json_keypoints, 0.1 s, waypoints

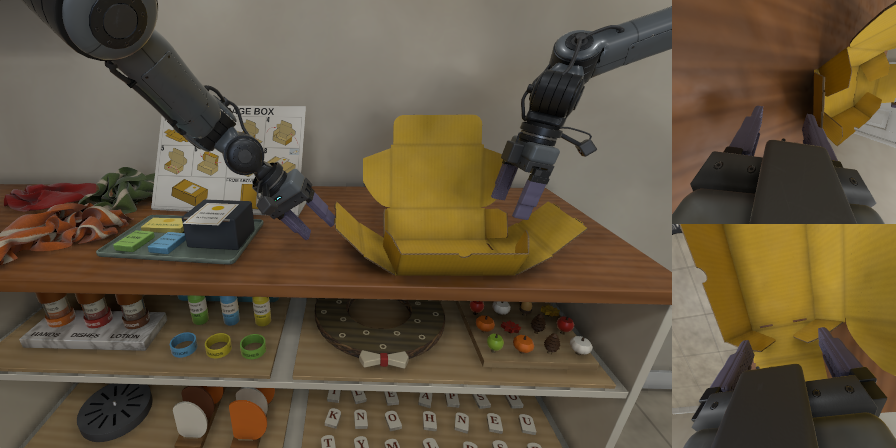R 235 -99 121, -1 20 -98, 100 3 0, 94. L 231 288 68, 18 -61 -77, -23 -79 57, 58. Base. Camera -456 219 383, 91 4 -41, 4 -100 -1
{"right": {"points": [235.6, -123.0, 238.2, 177.9, -101.2, 120.5, 291.9, -97.5, 120.6]}, "left": {"points": [208.9, 361.3, 159.9, 221.6, 257.0, 90.0, 239.8, 318.6, 45.3]}, "base": [0.0, 0.0, 0.000]}

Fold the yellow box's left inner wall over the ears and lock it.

{"right": {"points": [238.9, -148.0, 237.0, 180.7, -121.1, 120.7, 294.7, -117.4, 120.4]}, "left": {"points": [204.2, 360.5, 158.4, 232.6, 257.5, 91.2, 230.8, 318.6, 42.4]}, "base": [-0.2, 0.4, 0.000]}
